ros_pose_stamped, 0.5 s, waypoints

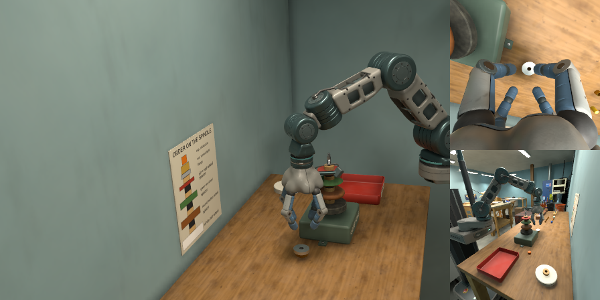R 551 331 108, 1 0 -100, 41 91 0, 54, tips 0 -36 157, 36 0 158, 0 37 157, -36 0 158. Base. Camera 217 1485 724, 41 -86 -32, -91 -41 -8
pose: {position: {x: 0.5515, y: 0.3306, z: 0.1084}, orientation: {x: 0.212, y: 0.977, z: 0.001, w: 0.006}}
gripper: {position: 0.0537}
thumb: {thumb_x: 0.0000, thumb_y: -0.0362, thumb_z: 0.1574}
index: {index_x: 0.0361, index_y: 0.0000, index_z: 0.1575}
middle: {middle_x: 0.0000, middle_y: 0.0366, middle_z: 0.1573}
ring: {ring_x: -0.0360, ring_y: 0.0000, ring_z: 0.1576}
base: {forward: 0.0000, left: 0.0000, turn_left: 0.000}

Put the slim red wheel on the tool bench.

pose: {position: {x: 0.5290, y: 0.2351, z: 0.2655}, orientation: {x: 0.212, y: 0.977, z: -0.001, w: 0.004}}
thumb: {thumb_x: 0.0000, thumb_y: -0.0370, thumb_z: 0.1575}
index: {index_x: 0.0359, index_y: 0.0000, index_z: 0.1574}
middle: {middle_x: 0.0000, middle_y: 0.0360, middle_z: 0.1573}
ring: {ring_x: -0.0362, ring_y: 0.0000, ring_z: 0.1576}
